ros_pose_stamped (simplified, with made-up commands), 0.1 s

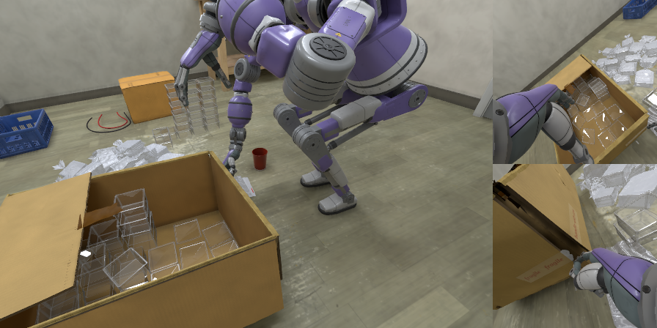R 446 -49 166, -21 87 -45, 88 -4 -48, 0, tips 33 78 95, 29 109 121, 5 40 64, -10 38 59. L 528 166 641, -17 -1 -99, -98 -10 17, 96, tips 15 12 123, 22 -106 124, 4 -106 125, -13 -107 122. Camera 561 787 841, -16 -80 -58, -97 23 -5
right_pose: {position: {x: 0.4462, y: -0.0488, z: 0.1656}, orientation: {x: -0.692, y: -0.495, z: -0.199, w: 0.487}}
right_gripper: {position: 0.0000}
right_thumb: {thumb_x: 0.0331, thumb_y: 0.0779, thumb_z: 0.0949}
right_index: {index_x: 0.0291, index_y: 0.1090, index_z: 0.1211}
right_middle: {middle_x: 0.0054, middle_y: 0.0402, middle_z: 0.0643}
right_ring: {ring_x: -0.0097, ring_y: 0.0375, ring_z: 0.0587}
left_pose: {position: {x: 0.5283, y: 0.1662, z: 0.6411}, orientation: {x: 0.739, y: -0.668, z: -0.058, w: 0.062}}
left_gripper: {position: 0.0960}
left_thumb: {thumb_x: 0.0149, thumb_y: 0.0121, thumb_z: 0.1230}
left_index: {index_x: 0.0216, index_y: -0.1060, index_z: 0.1241}
left_middle: {middle_x: 0.0041, middle_y: -0.1063, middle_z: 0.1254}
left_ring: {ring_x: -0.0129, ring_y: -0.1071, ring_z: 0.1219}

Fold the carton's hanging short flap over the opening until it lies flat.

right_pose: {position: {x: 0.4560, y: -0.0513, z: 0.1656}, orientation: {x: -0.690, y: -0.497, z: -0.197, w: 0.488}}
right_thumb: {thumb_x: 0.0329, thumb_y: 0.0783, thumb_z: 0.0940}
right_index: {index_x: 0.0291, index_y: 0.1040, index_z: 0.1231}
right_middle: {middle_x: 0.0054, middle_y: 0.0403, middle_z: 0.0642}
right_ring: {ring_x: -0.0097, ring_y: 0.0381, ring_z: 0.0590}
left_pose: {position: {x: 0.5283, y: 0.1661, z: 0.6411}, orientation: {x: 0.739, y: -0.668, z: -0.058, w: 0.062}}
left_thumb: {thumb_x: 0.0150, thumb_y: 0.0122, thumb_z: 0.1232}
left_index: {index_x: 0.0215, index_y: -0.1060, index_z: 0.1244}
left_middle: {middle_x: 0.0042, middle_y: -0.1065, middle_z: 0.1254}
left_ring: {ring_x: -0.0128, ring_y: -0.1071, ring_z: 0.1219}
